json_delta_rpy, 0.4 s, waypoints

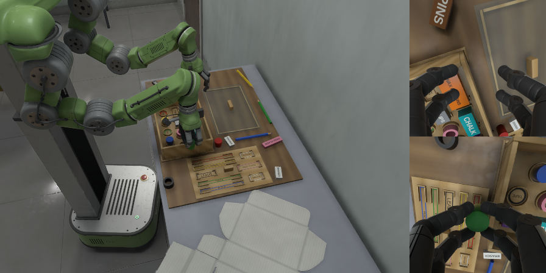R 460 -166 126, 3 -9 -100, -41 91 -9, 7, tips 19 -12 146, 18 11 146, -18 11 146, -18 -11 145. L 471 160 115, 18 -1 -98, 98 -4 18, 50, tips 19 33 147, 18 -33 146, -18 -33 147, -18 34 146. Base. Camera 527 -892 964, -2 67 -74, 100 2 0

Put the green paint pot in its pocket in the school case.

{"right": {"position": {"x": -35.7, "y": 93.1, "z": 1.0}, "rotation": {"roll": 0.4, "pitch": -0.3, "yaw": -4.7}, "grip": 0.00, "thumb": {"thumb_x": 0.2, "thumb_y": 0.8, "thumb_z": 0.1}, "index": {"index_x": 0.0, "index_y": -3.2, "index_z": -1.2}, "middle": {"middle_x": 0.0, "middle_y": -0.8, "middle_z": -0.9}, "ring": {"ring_x": 0.0, "ring_y": 1.0, "ring_z": 0.0}}, "left": {"position": {"x": -20.5, "y": 84.2, "z": -16.3}, "rotation": {"roll": 0.2, "pitch": 8.0, "yaw": -15.8}, "grip": 0.40, "thumb": {"thumb_x": 0.0, "thumb_y": 0.4, "thumb_z": 0.0}, "index": {"index_x": 0.0, "index_y": -0.3, "index_z": 0.0}, "middle": {"middle_x": 0.0, "middle_y": -0.1, "middle_z": 0.1}, "ring": {"ring_x": 0.0, "ring_y": -0.1, "ring_z": 0.1}}, "base": {"forward": -0.1, "left": -0.1, "turn_left": 0.0}}
